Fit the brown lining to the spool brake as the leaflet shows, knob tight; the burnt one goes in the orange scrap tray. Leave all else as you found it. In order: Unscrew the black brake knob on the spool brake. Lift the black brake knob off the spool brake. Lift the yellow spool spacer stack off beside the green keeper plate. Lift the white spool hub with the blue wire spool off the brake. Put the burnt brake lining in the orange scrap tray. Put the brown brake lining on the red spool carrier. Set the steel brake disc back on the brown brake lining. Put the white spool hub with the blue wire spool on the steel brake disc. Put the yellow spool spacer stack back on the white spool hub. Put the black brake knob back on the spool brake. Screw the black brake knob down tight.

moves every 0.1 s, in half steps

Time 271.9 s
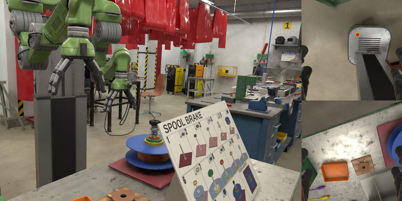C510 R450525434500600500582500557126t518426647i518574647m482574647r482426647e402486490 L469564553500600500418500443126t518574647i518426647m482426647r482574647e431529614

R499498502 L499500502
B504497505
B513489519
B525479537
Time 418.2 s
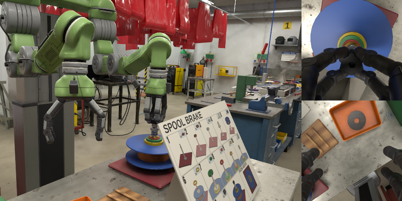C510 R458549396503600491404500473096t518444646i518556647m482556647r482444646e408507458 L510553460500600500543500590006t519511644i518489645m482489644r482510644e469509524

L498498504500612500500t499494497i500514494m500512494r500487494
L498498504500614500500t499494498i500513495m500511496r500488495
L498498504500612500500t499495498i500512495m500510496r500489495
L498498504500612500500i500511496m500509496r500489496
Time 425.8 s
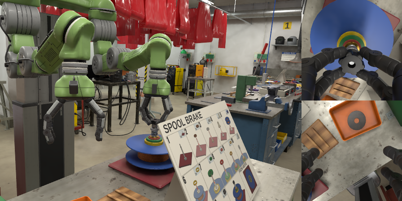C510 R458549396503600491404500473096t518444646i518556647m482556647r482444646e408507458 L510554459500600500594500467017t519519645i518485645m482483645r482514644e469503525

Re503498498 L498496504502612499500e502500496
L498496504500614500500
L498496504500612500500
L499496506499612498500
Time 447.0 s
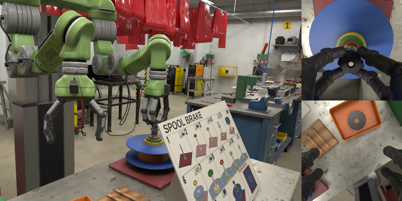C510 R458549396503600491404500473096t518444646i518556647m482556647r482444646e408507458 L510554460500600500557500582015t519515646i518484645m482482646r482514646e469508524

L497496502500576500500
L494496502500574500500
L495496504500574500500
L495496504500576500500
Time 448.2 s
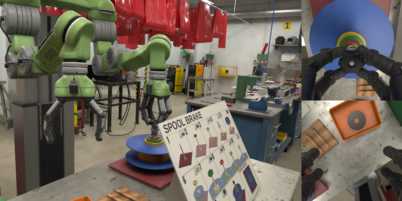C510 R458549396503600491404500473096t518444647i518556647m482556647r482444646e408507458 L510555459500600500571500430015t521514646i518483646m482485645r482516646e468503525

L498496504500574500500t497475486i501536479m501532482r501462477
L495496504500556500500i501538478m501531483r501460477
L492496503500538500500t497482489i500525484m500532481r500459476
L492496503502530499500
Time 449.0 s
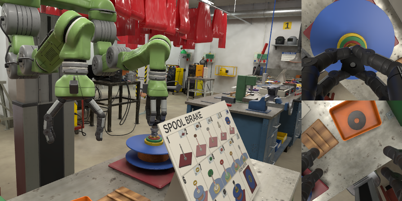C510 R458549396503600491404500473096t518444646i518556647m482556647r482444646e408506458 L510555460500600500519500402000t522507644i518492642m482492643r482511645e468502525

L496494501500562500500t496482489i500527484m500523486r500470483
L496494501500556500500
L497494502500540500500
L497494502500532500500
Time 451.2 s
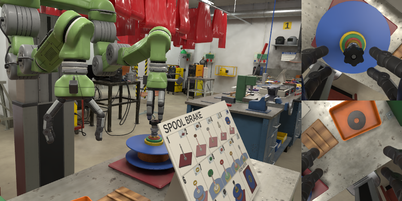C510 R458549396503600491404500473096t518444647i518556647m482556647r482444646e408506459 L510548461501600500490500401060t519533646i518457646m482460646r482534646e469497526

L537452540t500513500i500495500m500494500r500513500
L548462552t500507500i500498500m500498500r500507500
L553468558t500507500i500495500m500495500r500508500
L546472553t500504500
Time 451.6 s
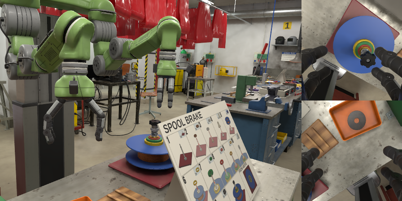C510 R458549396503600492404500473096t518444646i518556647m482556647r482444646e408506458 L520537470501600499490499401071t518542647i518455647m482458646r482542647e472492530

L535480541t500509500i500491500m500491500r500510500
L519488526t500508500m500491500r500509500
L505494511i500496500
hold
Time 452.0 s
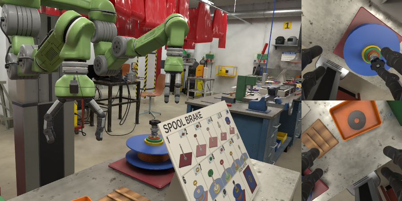C510 R458549396503600491404500473096t518444646i518556647m482556647r482444646e408506459 L525535476501600499490499401089t519552647i518447647m482448647r482552647e474490532

hold
hold
L500498503
hold
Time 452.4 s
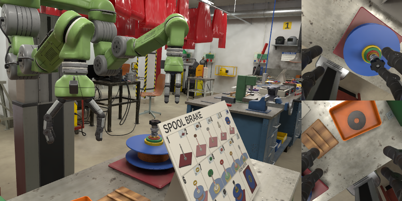C510 R458549396503600491404500473096t518444647i518556647m482556647r482444646e408506458 L525535476501600500490500401089t519552647i518447647m482447647r482553647e474490532

hold
hold
hold
hold
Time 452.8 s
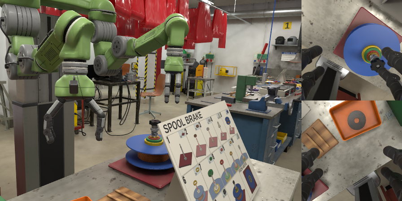C510 R458549396503600491404500473096t518444646i518556647m482556647r482444646e408506459 L525534476501600500490500401089t519552647i518447647m482447647r482553647e474490532

hold
hold
hold
hold
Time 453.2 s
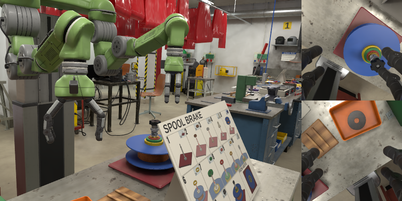C510 R458549396503600491404500473096t518444647i518556647m482556647r482444646e408506458 L525534476501600500490500401089t519552647i518447647m482447647r482553647e474490532

done
